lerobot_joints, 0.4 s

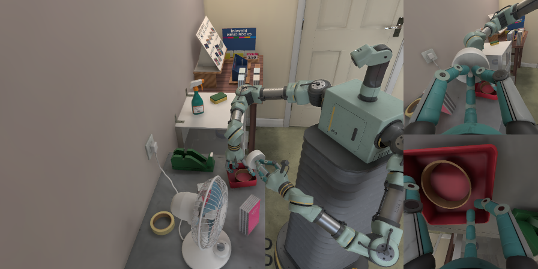R joints 69 55 -85 108 -136 99 -104, 452 -295 42, 0 0 -100, 60 -80 0, 73, tips 0 -103 135, 13 8 147, -13 8 147. L joints 45 30 -50 110 -82 40 -133, 456 -75 272, 5 -100 -1, -96 -5 26, 6, tips 0 10 146, 10 -6 146, -10 -6 146. Torso joints 477. Base. Camera 959 619 1107, -28 -74 -62, -91 41 -8
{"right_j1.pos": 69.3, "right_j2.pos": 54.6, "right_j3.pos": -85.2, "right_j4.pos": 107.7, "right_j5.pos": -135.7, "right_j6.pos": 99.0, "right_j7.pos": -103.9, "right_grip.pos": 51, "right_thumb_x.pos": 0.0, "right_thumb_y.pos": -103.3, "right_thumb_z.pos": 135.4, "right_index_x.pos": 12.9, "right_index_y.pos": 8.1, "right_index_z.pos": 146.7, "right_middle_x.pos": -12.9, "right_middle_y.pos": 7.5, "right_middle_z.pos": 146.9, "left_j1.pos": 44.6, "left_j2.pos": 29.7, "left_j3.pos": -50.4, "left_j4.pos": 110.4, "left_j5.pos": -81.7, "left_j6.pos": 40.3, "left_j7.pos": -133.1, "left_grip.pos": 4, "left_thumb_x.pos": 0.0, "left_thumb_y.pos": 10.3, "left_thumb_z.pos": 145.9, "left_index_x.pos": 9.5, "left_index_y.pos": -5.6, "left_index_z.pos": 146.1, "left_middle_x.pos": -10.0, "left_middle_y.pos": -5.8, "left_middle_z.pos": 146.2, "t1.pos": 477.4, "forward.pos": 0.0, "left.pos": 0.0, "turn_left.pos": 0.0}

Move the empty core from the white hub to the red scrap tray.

{"right_j1.pos": 70.4, "right_j2.pos": 54.8, "right_j3.pos": -85.1, "right_j4.pos": 108.4, "right_j5.pos": -135.4, "right_j6.pos": 100.1, "right_j7.pos": -104.1, "right_grip.pos": 51, "right_thumb_x.pos": 0.0, "right_thumb_y.pos": -100.9, "right_thumb_z.pos": 137.3, "right_index_x.pos": 13.1, "right_index_y.pos": 8.1, "right_index_z.pos": 146.6, "right_middle_x.pos": -13.0, "right_middle_y.pos": 7.7, "right_middle_z.pos": 146.9, "left_j1.pos": 44.6, "left_j2.pos": 29.7, "left_j3.pos": -50.4, "left_j4.pos": 110.4, "left_j5.pos": -81.7, "left_j6.pos": 40.3, "left_j7.pos": -133.1, "left_grip.pos": 0, "left_thumb_x.pos": 0.0, "left_thumb_y.pos": 2.4, "left_thumb_z.pos": 141.6, "left_index_x.pos": -0.5, "left_index_y.pos": -0.3, "left_index_z.pos": 140.8, "left_middle_x.pos": 0.1, "left_middle_y.pos": 0.2, "left_middle_z.pos": 140.8, "t1.pos": 477.4, "forward.pos": 0.0, "left.pos": 0.1, "turn_left.pos": 0.0}
